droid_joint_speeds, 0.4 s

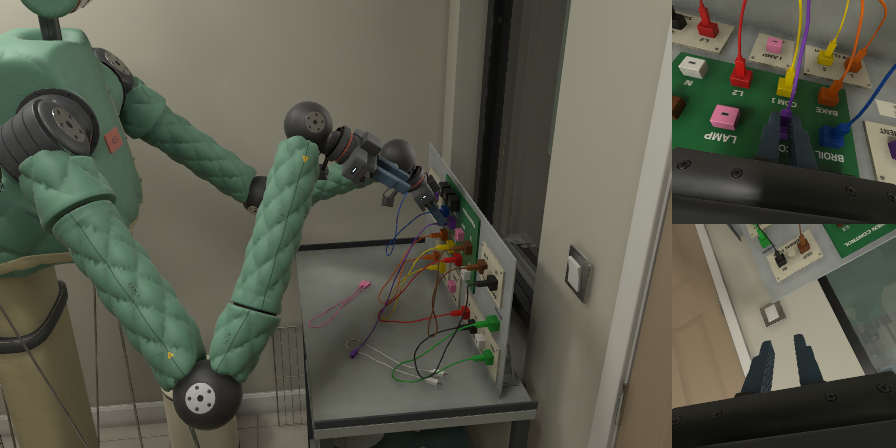R joints 33 33 -12 133 22 -101 45, 734 -299 511, 83 -4 -56, 17 97 19, 24. L joints 42 14 -38 95 16 -93 38, 908 52 258, 55 1 -84, 0 100 1, 10. Torso joints 914. Base. Camera 501 -1434 983, 8 90 -44, 99 -10 -2

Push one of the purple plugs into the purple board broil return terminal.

[0.00, 0.00, 0.00, -0.02, 0.00, 0.01, 0.00, 0.78, 0.03, -0.02, 0.01, -0.08, 0.00, 0.05, -0.02, 1.00, 0.000, -0.001, 0.000, 0.001]
